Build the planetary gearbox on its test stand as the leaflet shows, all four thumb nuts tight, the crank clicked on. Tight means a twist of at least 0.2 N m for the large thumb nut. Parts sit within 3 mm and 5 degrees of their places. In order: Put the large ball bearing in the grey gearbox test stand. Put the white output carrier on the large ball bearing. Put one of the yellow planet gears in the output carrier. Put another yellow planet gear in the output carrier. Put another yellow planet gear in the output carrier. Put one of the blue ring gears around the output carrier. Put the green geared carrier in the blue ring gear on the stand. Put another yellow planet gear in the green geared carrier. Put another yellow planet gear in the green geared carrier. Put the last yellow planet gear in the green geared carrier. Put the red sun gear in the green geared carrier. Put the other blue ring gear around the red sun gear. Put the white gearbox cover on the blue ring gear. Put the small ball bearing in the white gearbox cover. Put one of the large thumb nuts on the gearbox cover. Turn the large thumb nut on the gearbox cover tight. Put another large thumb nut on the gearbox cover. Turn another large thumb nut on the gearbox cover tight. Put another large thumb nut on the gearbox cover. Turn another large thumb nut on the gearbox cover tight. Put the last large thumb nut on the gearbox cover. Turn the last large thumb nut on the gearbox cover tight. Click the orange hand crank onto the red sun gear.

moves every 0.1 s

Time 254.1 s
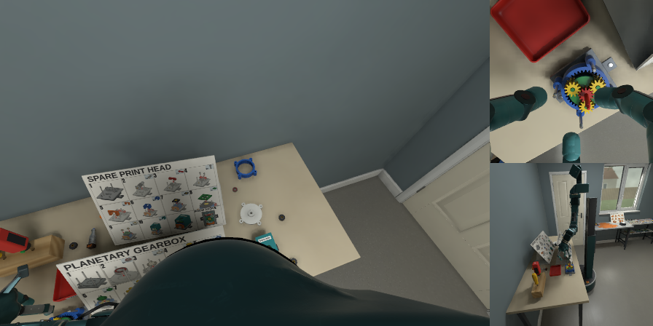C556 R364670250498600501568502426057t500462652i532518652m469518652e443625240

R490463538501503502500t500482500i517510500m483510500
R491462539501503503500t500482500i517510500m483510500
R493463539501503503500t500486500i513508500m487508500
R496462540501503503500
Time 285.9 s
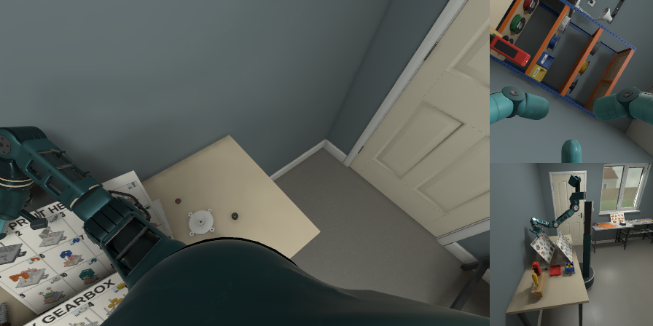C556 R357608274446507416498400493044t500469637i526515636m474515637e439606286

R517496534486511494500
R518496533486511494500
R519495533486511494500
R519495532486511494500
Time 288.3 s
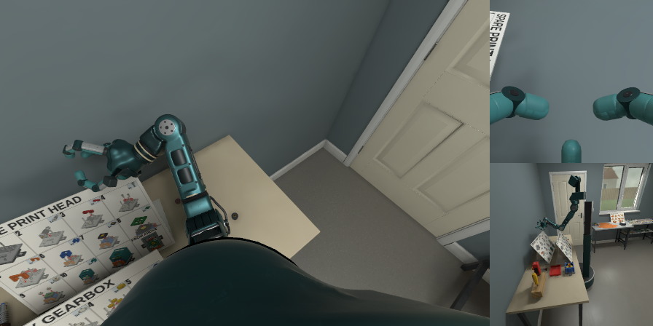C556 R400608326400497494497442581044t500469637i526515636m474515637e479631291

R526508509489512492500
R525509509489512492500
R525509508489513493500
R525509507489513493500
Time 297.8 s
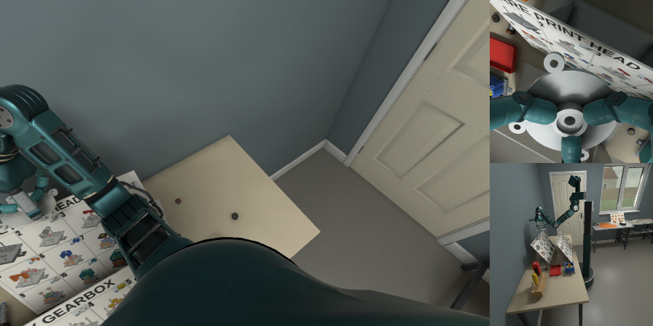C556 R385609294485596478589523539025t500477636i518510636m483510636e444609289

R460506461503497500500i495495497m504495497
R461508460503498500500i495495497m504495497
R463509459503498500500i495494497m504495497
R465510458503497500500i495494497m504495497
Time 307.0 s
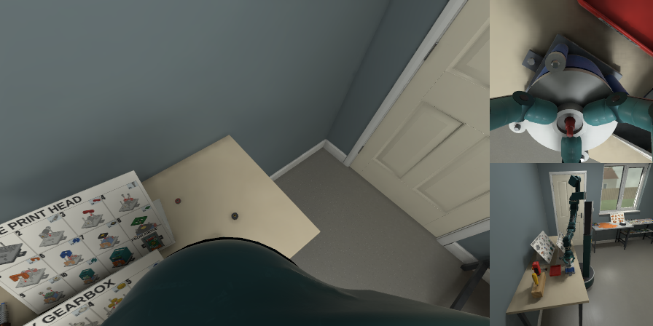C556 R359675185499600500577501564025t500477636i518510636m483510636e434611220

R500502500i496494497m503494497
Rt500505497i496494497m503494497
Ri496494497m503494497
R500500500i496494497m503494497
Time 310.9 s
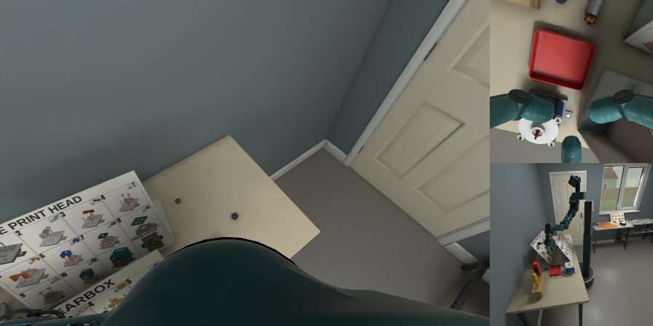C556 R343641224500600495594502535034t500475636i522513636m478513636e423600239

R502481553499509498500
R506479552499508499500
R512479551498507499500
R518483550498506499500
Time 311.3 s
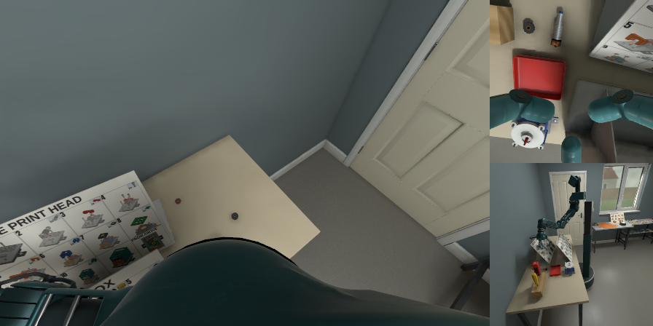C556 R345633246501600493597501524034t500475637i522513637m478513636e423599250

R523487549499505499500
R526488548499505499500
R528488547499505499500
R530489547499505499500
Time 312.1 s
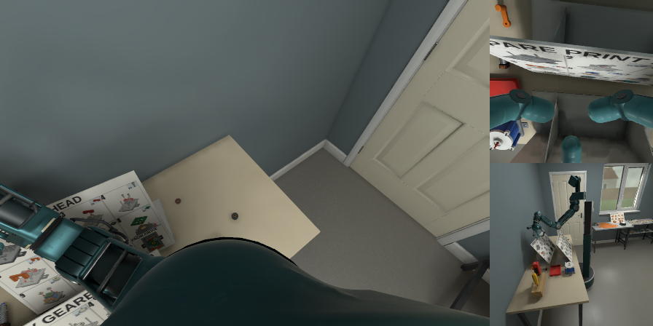C556 R368623286500599489600501509034t500475637i522513637m478513636e433608273

R536491543499505500500
R537491542499505500500
R539492541499505500500
R539494540499505500500
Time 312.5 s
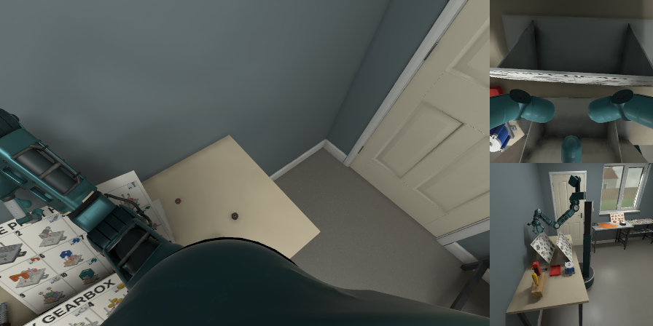C556 R384619303498599488600502501034t500475637i522513637m478513636e441610285

R540495539500506500500
R541495538500506501500
R542497537500506501500
R543499537501506502500
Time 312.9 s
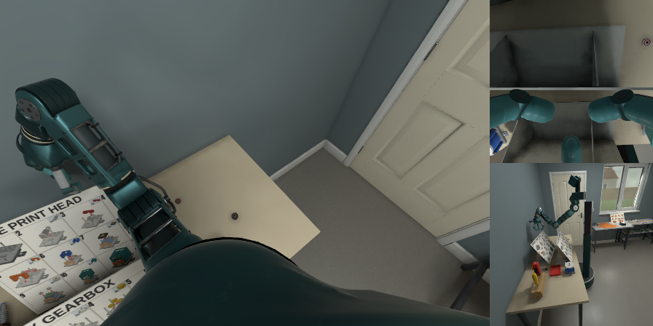C556 R401618320495599488600504493034t500475637i522513637m478513636e451611295

R544502536501507502500
R545505534501507502500
R545510531501507501500
R544517529501508499500
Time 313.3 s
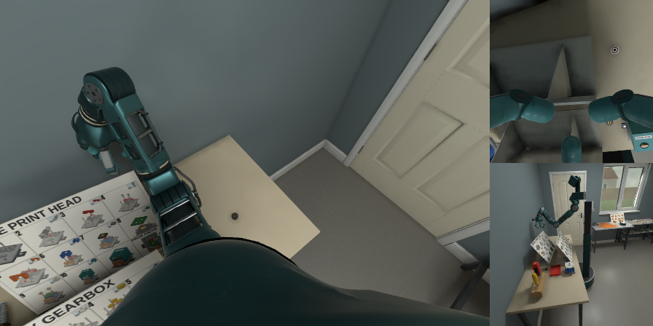C556 R417619333491599490598507484034t500475637i522513637m478513636e464615301

R539527525501508498500
R531538518501507497500
R523547510501507497500
R515552505502507497500
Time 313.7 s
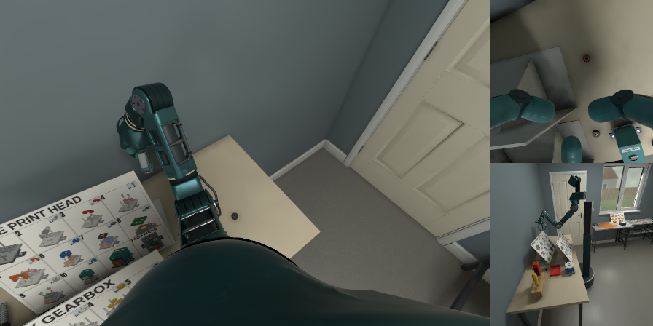C556 R433635342493599492596505472034t500475637i522513637m478513636e474623298

R510555501502506498500
R507556497502506498500
R505556495502506498500
R503555494503506498500
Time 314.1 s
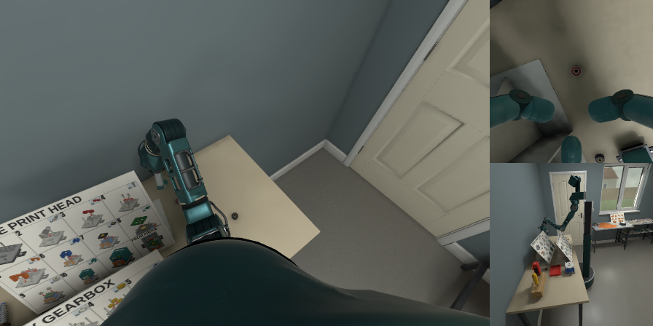C556 R437658342495600495593502463034t500475637i522513637m478513636e480633287

R501554494503505498500
R500552493503505498500
R499545494502504498500
R500533496
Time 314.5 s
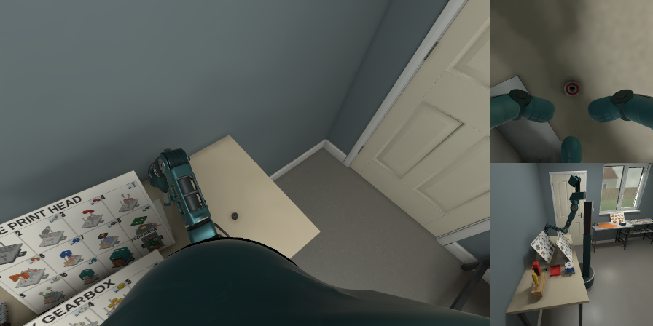C556 R437680340498600498590501457034t500475637i522513637m478513636e483639277

R500520499
hold
R500502500
hold
hold
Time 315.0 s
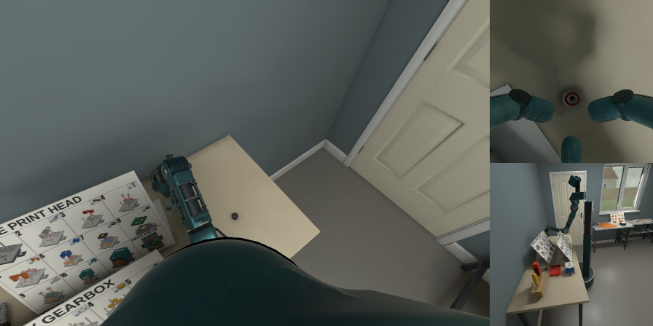C556 R437685339498600498590501457034t500475637i522513637m478513636e484640275

R500504499500503500500
R501508499500506500500
R501513499500506500500
R500515500500504500500
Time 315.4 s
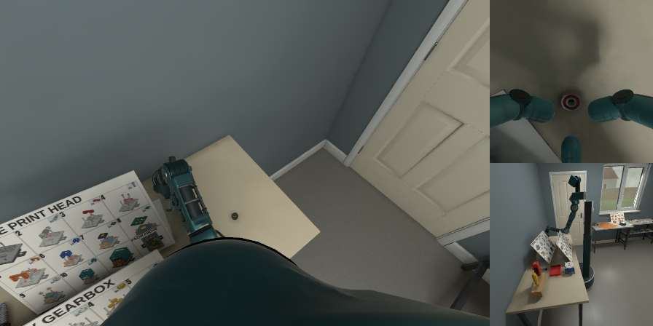C556 R437688339498600498587501451034t500475637i522513637m478513636e484640274

R500517500
R500515500
R500512500
R500509500
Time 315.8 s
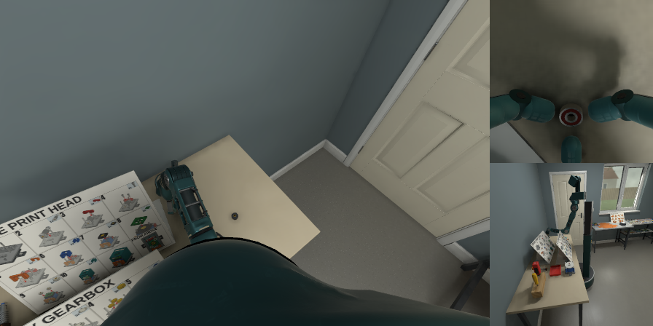C556 R437694339498600498586500450034t500475637i522513637m478513636e484641273

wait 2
R500500500
hold
Rt500503500i497498500m502499501
Rt500505500i495497500m504498501
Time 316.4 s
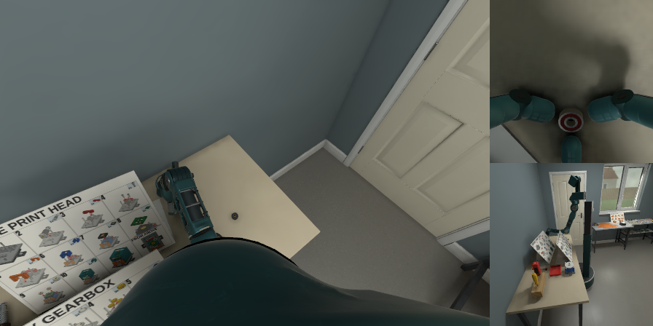C556 R437695339498600498587501450034t500475637i522513637m478513636e484641273

hold
Rt500504500i495497500m505497500
Rt500503500i495497500m505497500
Rt500503500i495497500m505497500
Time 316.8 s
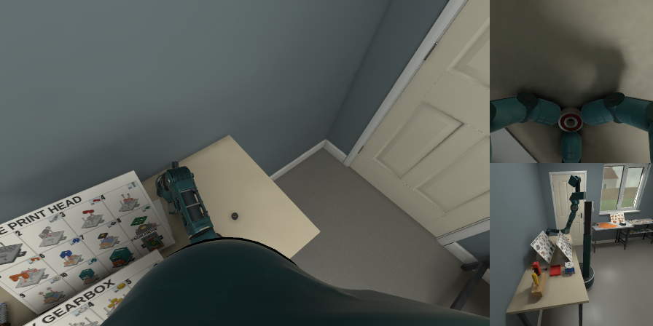C556 R437695339498600498587501450021t500481637i516509637m484510637e484641273

Rt500504500i495497500m505497500
Rt500499500i499499499m501499499
Rt500501498i497498497m503498497
Rt500502497i495497495m505497495
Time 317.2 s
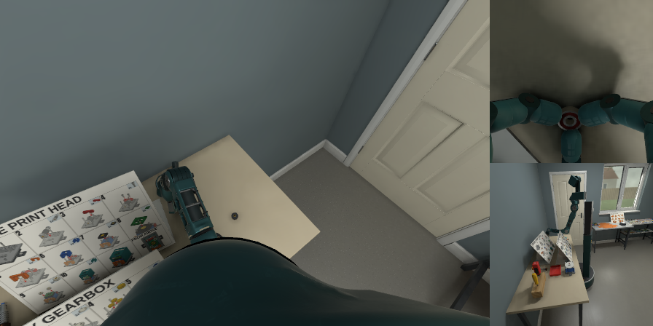C556 R437695339498600498587501450018t500481637i514508637m485508637e484641273

Ri496497497m504497497
Rt500503499
hold
hold
R500498500i496497498
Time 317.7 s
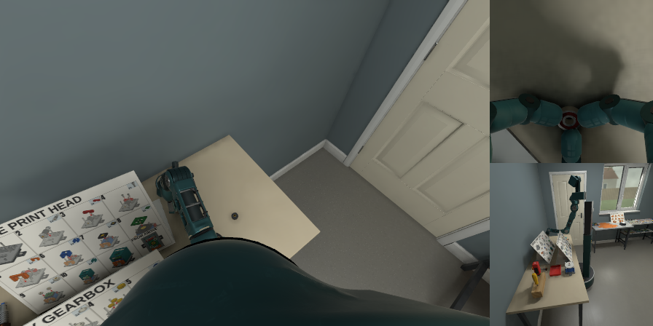C556 R437695339498600498587501450016t500482636i513508636m486508636e484641273

R500496500
R500493500
R500491500
hold
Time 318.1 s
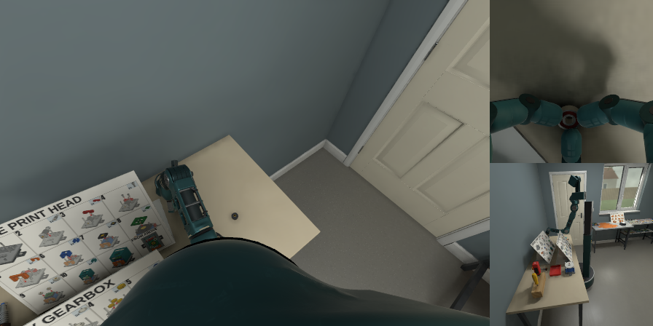C556 R437693339498600498587501450016t500482636i513507636m486508636e484641273

hold
hold
R500488500
R500476501
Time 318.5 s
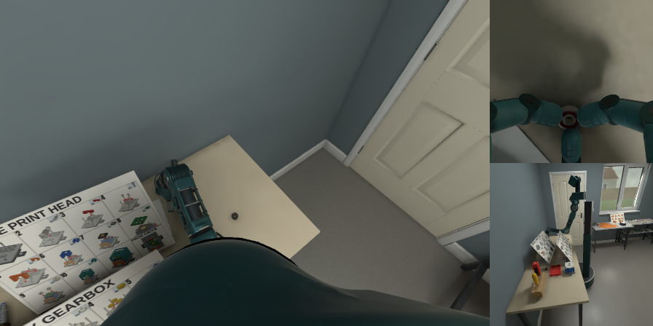C556 R437691339498600498587501450016t500482636i513507636m486508636e484641273

R500464503500498501500
R499457506499496501500
R498450508499493501500
R498446509499492502500
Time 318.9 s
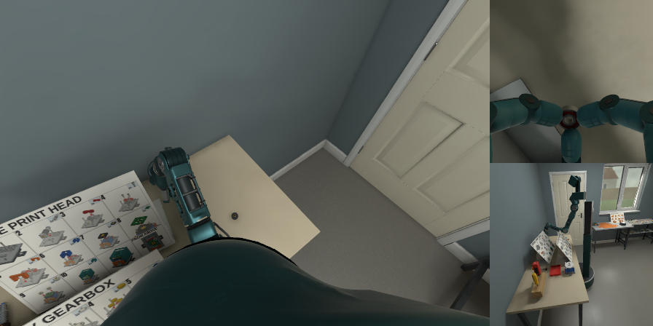C556 R437673341497600498589502455016t500482636i513507636m486508636e482638279

R496445508499491502500
R494445507498491501500
R493445507499491501500
R492446506500491501500
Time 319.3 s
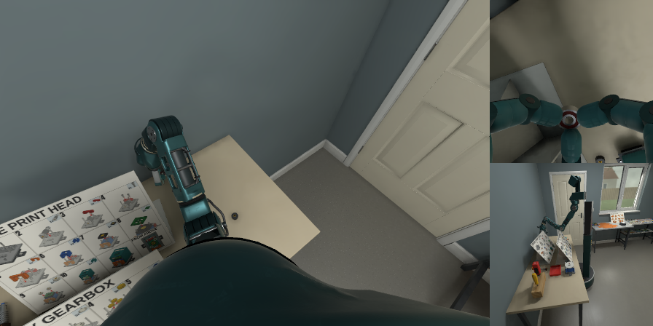C556 R435653344495600497594503465016t500482636i513507636m486508636e478630291

R489446504500491501500
R485447501500491502500
R479451495500491502500t500503498i496497497m503497498
R472455489500491501500i496497497m503497498
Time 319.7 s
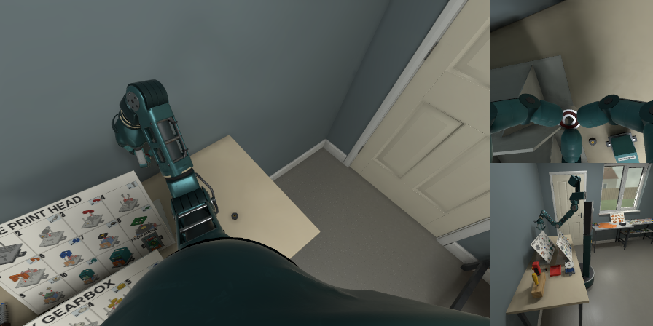C556 R428628344493600497598506479016t500482636i513507636m486508636e471619301

R465464480500490500500i496497497m503497498
R460474473500490500500i496497497m503497498
R458485467499490501500i496497497m503497498
R458491465499491501500i496497497m503497498
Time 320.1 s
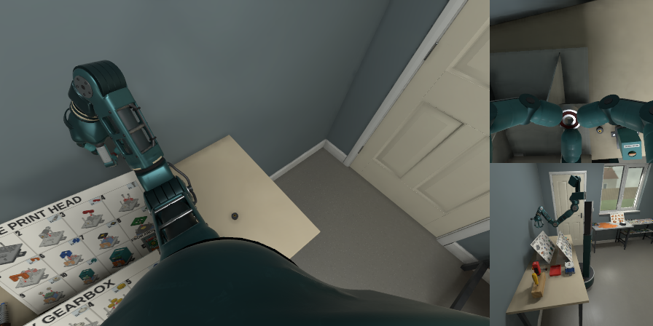C556 R413616334493600496600507494016t500482636i513507636m486508636e459611301

R460495463499491500500i497497497m503497498
R461498462499491499500i497497497m503497498
R461501461498491499500i497497497m503497498
R461503460498492500500i497497498m503497499
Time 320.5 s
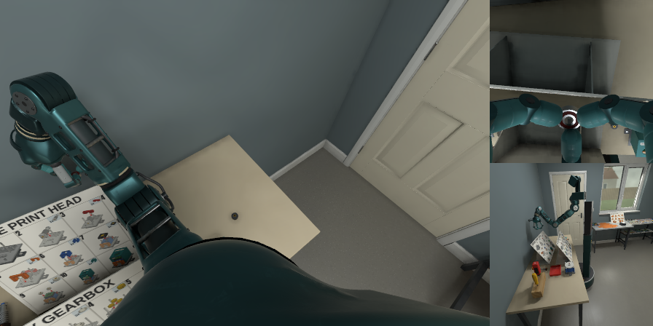C556 R398615320495600494600506505016t500482636i513507636m486508636e448609293

R462504460499492500500i497497498m503497499
R463504459499492500500i497497497m503497498
R464505458499492500500i497496498m503497498
R467505460500493500500i497496497m503496497
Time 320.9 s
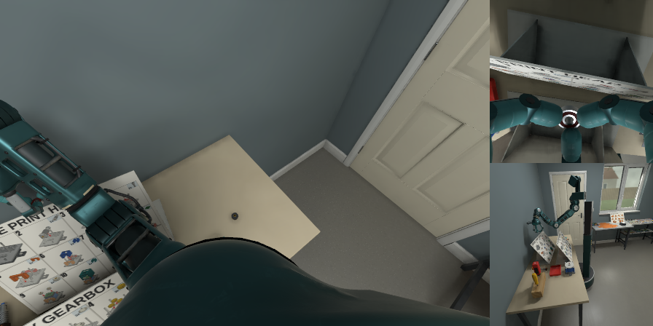C556 R380617300497600491598505518016t500482636i513507636m486508637e439607284

R479503474500496500500i497497498m503496498
Ri497496497m503496497
Ri497496497m503496497
Ri497496497m503496497
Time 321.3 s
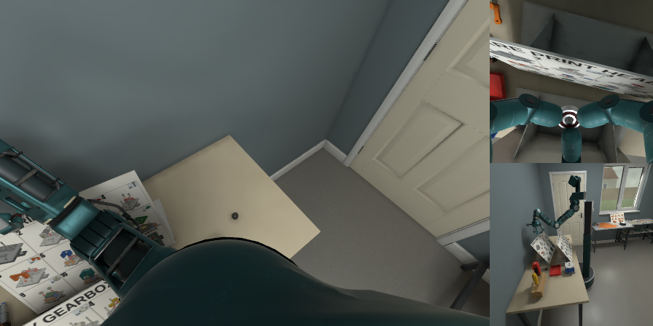C556 R375618294498600491598504522016t500482636i513507636m486508637e436607280

R501500501i497496498m503496498
Ri497496498m503496498
R492502490500498500500i497496498m503496498
R480504473500495500500i497496497m503496497
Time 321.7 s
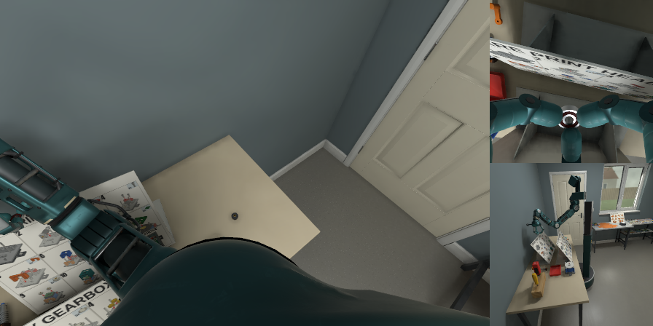C556 R374618292497600490597505523016t500482636i513507637m486508637e435607279

R471506459500493500500i497496497m503496497
R469506453500493500500i497496497m503496497
R470506452500493500500i497496497m503496497
R472507452501493500500i497496497m503496497
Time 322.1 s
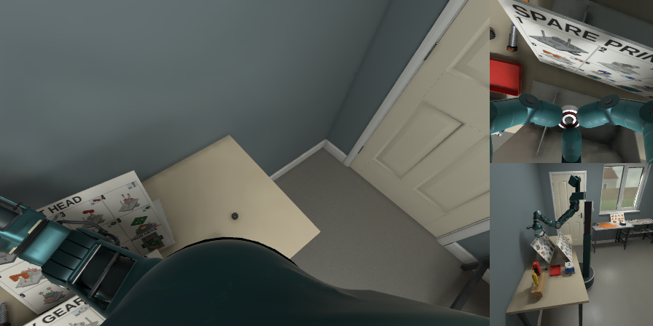C556 R362621274499600490595504532016t500482636i513507637m486508637e429604269

R474508451501493500500i497496497m503496497
R476507450500494501500i497496497m503496497
R478507450500494502500i497496497m503496497
R480508449501493502500i497496497m503496497
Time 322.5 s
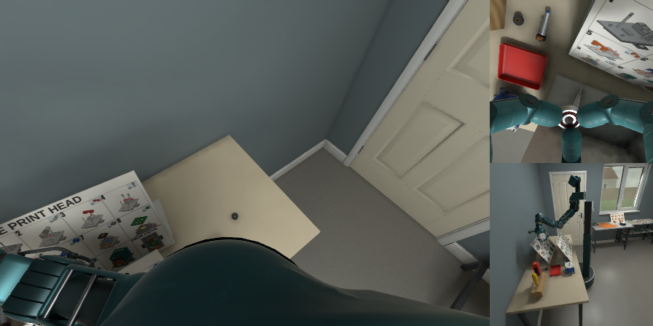C556 R353624256500600491592504540016t500482636i513507637m486508637e424601257

R484510448501493501500i497496497m503496497
R488513447501493501500i497496498m503496497
R492514448501493501500i497496498m503496497
R496515447501493502500i497496497m503496497
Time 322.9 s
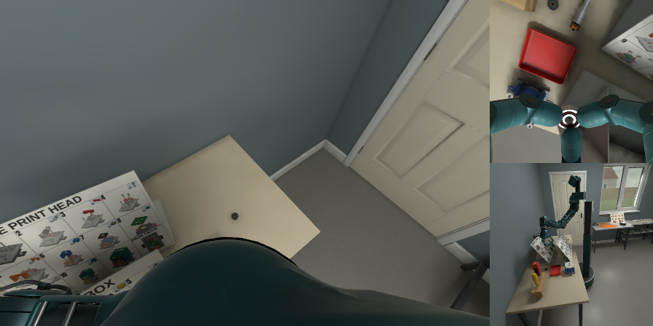C556 R346629234500600493587504550016t500482636i513507637m486508637e422598244

R501516448501493502500i497496497m503496497
R506520449501492501500i497496497m503496497
R510523451501492501500i498496497m503496497
R513527453501492500500i498496497m503496497
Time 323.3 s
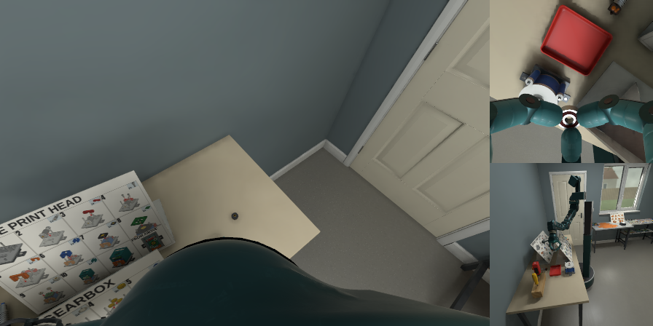C556 R348638210499600495580504560016t500482636i513507637m486508637e425601233

R514529455502492500500i498496497m503496497
R516532457502491500500i498496498m503496497
R516534461501492501500i498496498m503496497
R515537467501493501500i498496498m503496497
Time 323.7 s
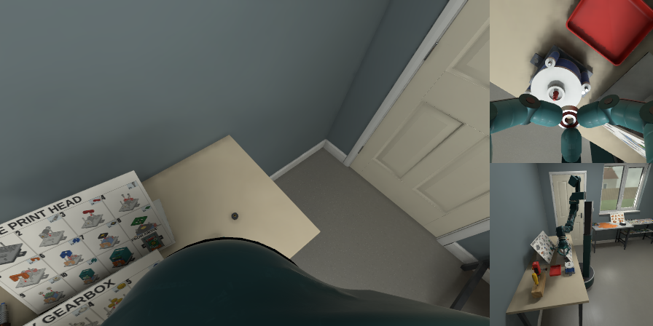C556 R354649194500600497573502568016t500482636i513507636m486508637e430606224

R512534476501494501500i498496498m503496497
R508529486501496501500i498496498m503496497
R503518495i498496498m503496497
R501508499i498496498m503496497
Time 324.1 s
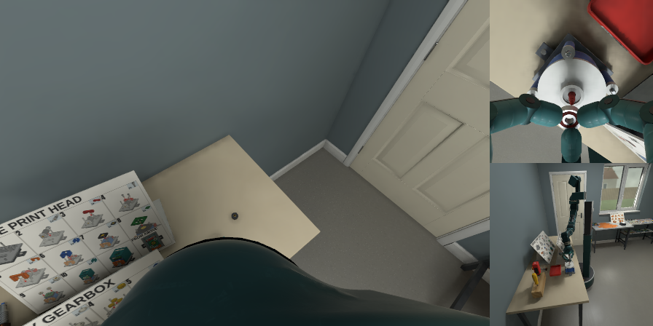C556 R358663185499600499568502574016t500482636i513507636m486508637e433610221

Ri498496498m503496497
Ri498496498m503496497
Ri498496498m503496497
R501500500i498496498m503496497
R501501500i498496498m503496497
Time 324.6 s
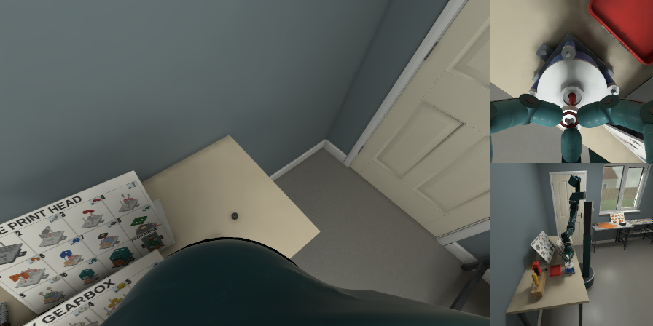C556 R358663185498600499568502573016t500482636i513507636m486508637e433610221

R500504501500500499500i498496498m503496497
R500507501500500498500i498496498m503496497
R500508501500500497500i498496498m503496497
R501508501500500497500i498496498m503496497
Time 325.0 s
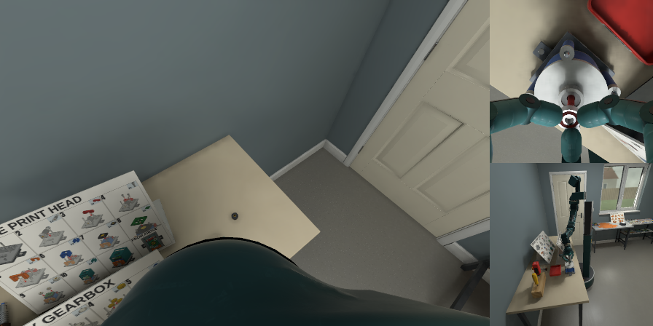C556 R358666185500600499568501574016t500482636i513507636m486508637e432608221

Ri498496498m503496497
Ri498496498m503496497
Ri498496498m503496497
Ri498496498m503496497
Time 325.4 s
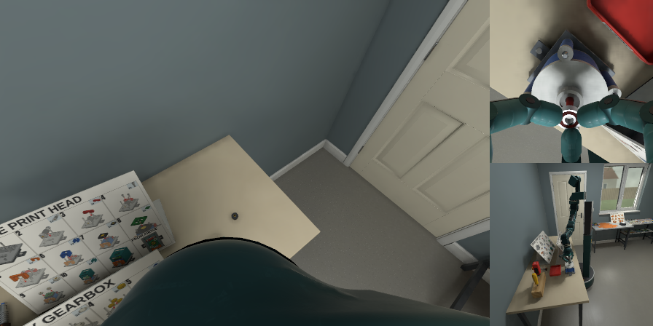C556 R358667185502600499568499573016t500482636i513507636m486508637e431607221

R500501500i498496498m503496497
R500503500i498496498m503496497
R500504500501500500500i498496498m503496497
R500504500i498496498m503496497
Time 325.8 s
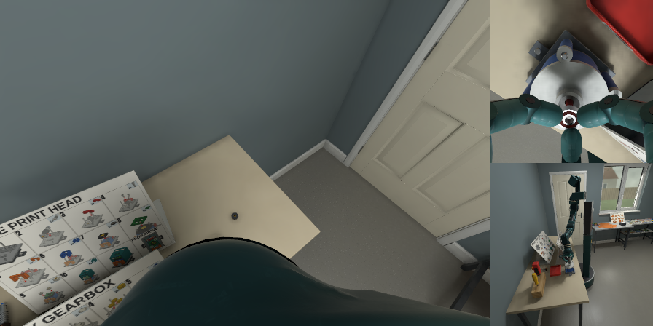C556 R358668185503600500568498573016t500482636i513507636m486508637e431607220

R500504500i498496498m503496497
R501505500i498496498m503496497
R501504500i498496498m503496497
R500504500i498496498m503496497
